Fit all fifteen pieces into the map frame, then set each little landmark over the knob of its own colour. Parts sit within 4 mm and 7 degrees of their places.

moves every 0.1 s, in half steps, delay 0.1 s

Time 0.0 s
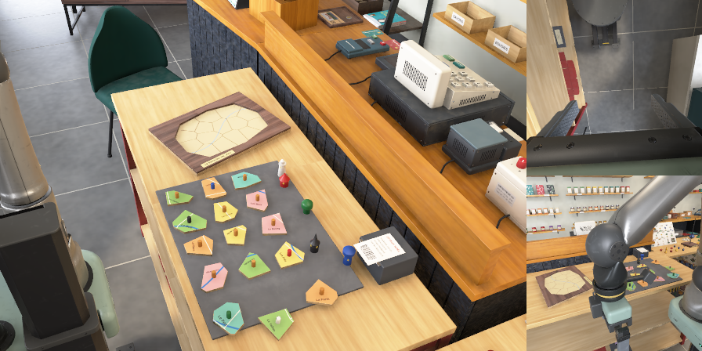C541 R322728543500600500408500460110e367630475

hold
B501500497
B503500490
B506500480
B509500470
B511500461
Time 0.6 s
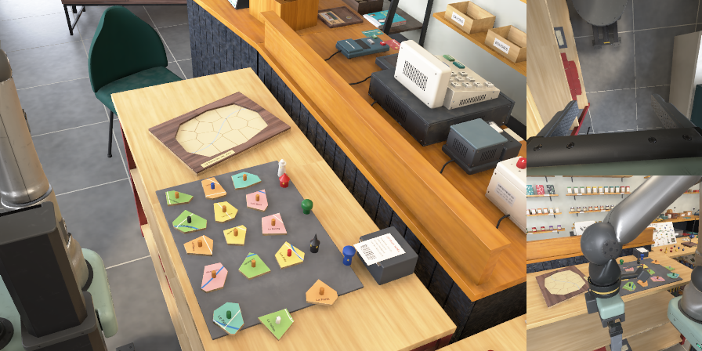C541 R326728547500600500407500464110e368630477

B514500452
B517501444
B519503438
B520504432
B522504427
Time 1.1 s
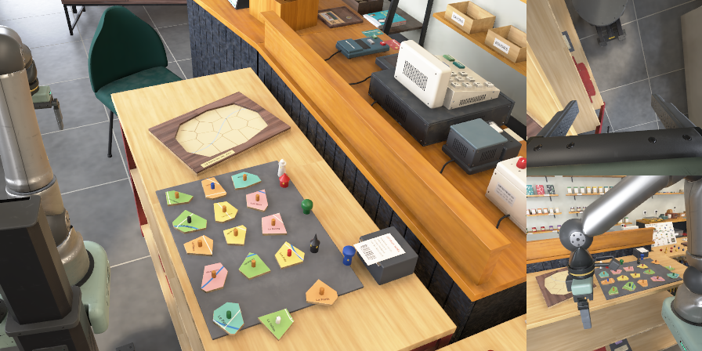C541 R345728565500600500401500484110e371630487

B523505424
B523508423
B522510422
B522510423
B521511424
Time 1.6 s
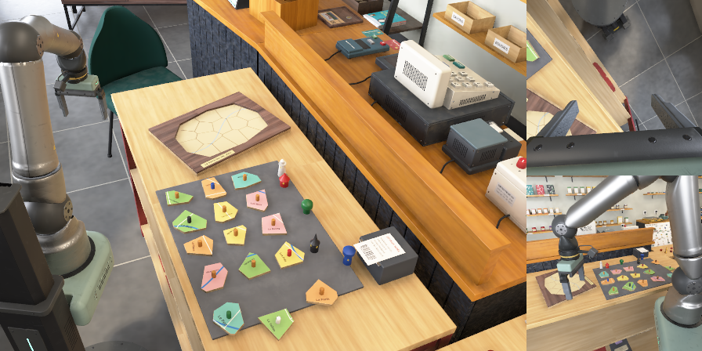C541 R374728582500600500401500514110e376630500

B518512428
B516512432
B515511438
B513511445
B509510453
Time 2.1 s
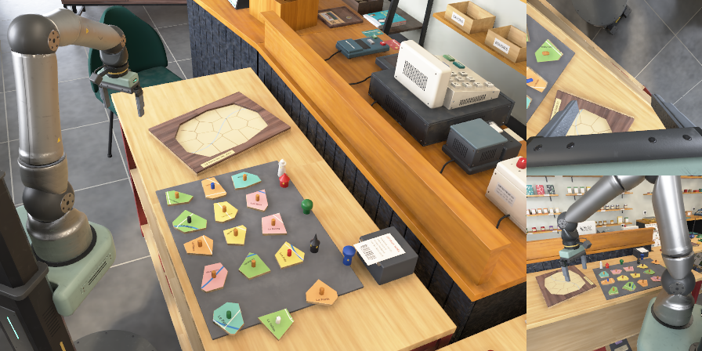C541 R400728589500600500408500540110e382630509

B507508461
B506506471
B504504480
B501502490
hold
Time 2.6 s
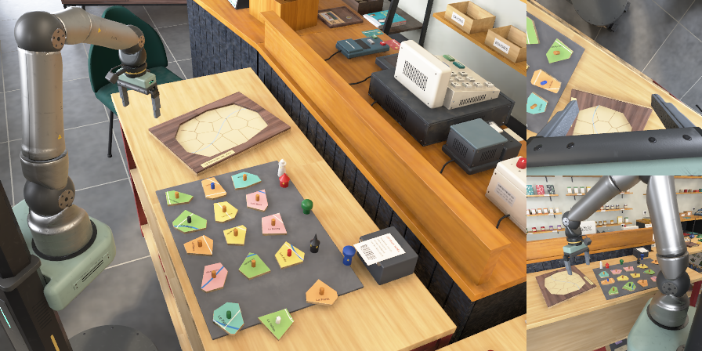C541 R412728589500600500414500550110e384630513

hold
hold
R503498497500500500460
R516490486500500500460
R535482472500500500460
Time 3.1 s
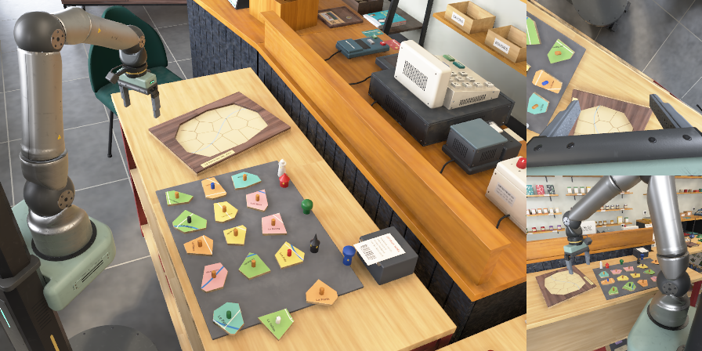C541 R412728588500600500414500550089e384630512

R556484454500500500460
R573494440500500500465
R579512434
R579528434
R578536436
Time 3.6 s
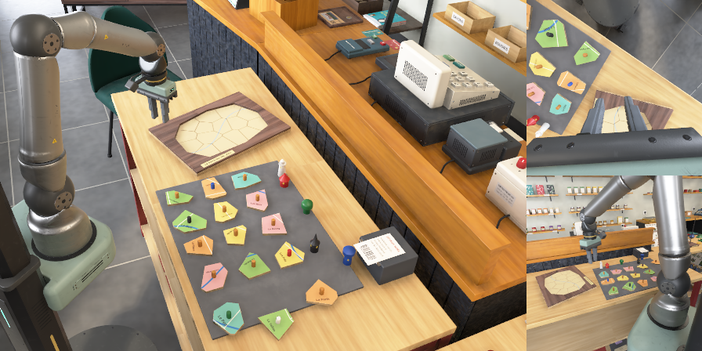C541 R430727574500600501414500550029e384629506

R577536434
R577536434
R577536434
R577536434500498500500
R578536436
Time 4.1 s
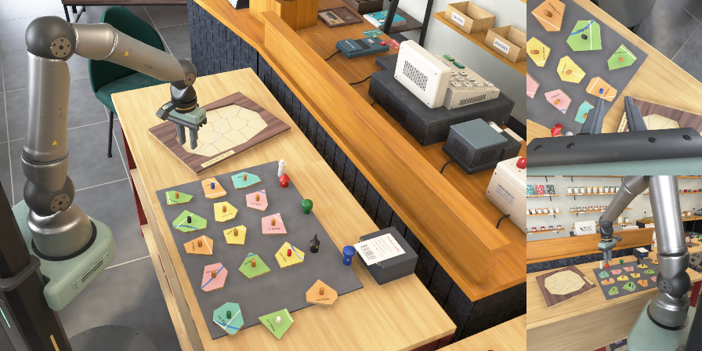C541 R452738555500600500413499550029e391630507

R580536436
R578536436
R577536434
R578536436
R577538434
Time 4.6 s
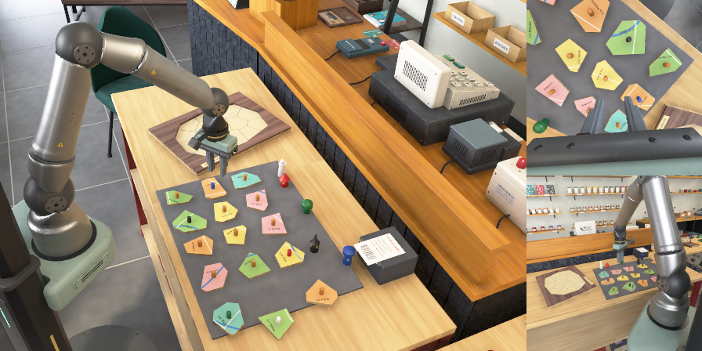C541 R473748537499600500413499549029e405634509

R577538434
R578536436
R578536436
R579536434499498498500
R579536434
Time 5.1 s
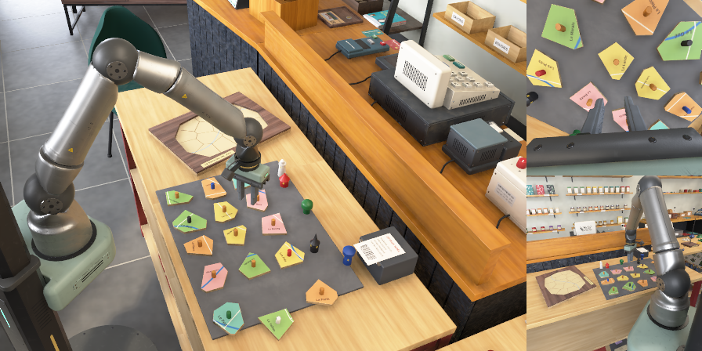C541 R495758519499600500413499549029e423643508

R578536436
R578534436
R576530437
R572526438
R554524454
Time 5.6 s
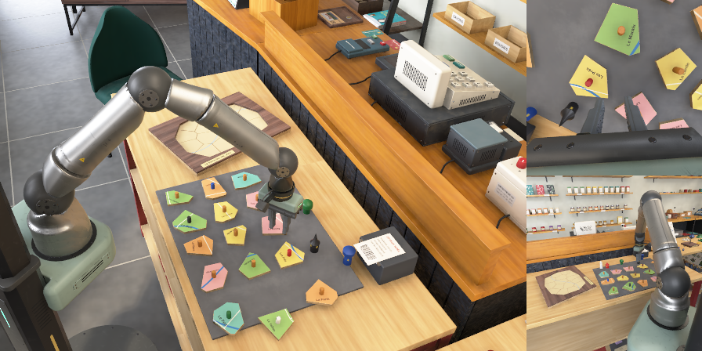C541 R517767501500600500413500549029e441656502

R533522472
R515512489
R505504496
hold
hold
R498514494
